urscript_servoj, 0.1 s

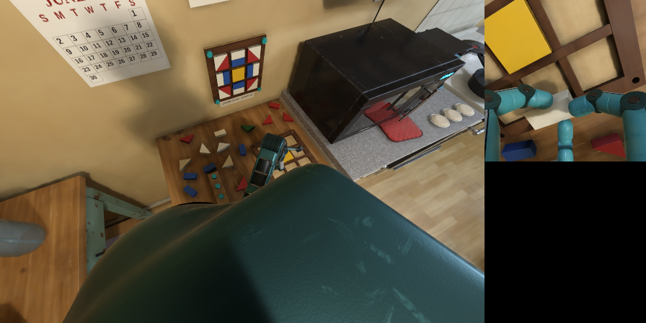R joints 68 14 107 -7 -83 -172, 221 -396 50, -3 2 -100, -21 98 3, 25, tips 0 -25 137, 12 7 132, -21 12 137. Torso joints 726. Base. Head -46 62. Camera 74 -46 742, 32 -33 -89, -72 -69 0
servoj([1.1901, 0.2388, 1.8744, -0.1233, -1.4514, -3.0053])
rq_move(212)
set_thumb([0.000, -0.025, 0.137])
set_index([0.012, 0.007, 0.132])
set_middle([-0.021, 0.012, 0.137])
set_torso([0.726])
set_base([0.000, 0.000, 0.0000])
set_head([-0.8055, 1.0890])

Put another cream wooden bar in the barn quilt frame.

servoj([1.1903, 0.2435, 1.8824, -0.1229, -1.4630, -3.0070])
rq_move(238)
set_thumb([0.000, -0.017, 0.132])
set_middle([-0.010, 0.006, 0.130])
set_base([0.000, 0.000, 0.0003])
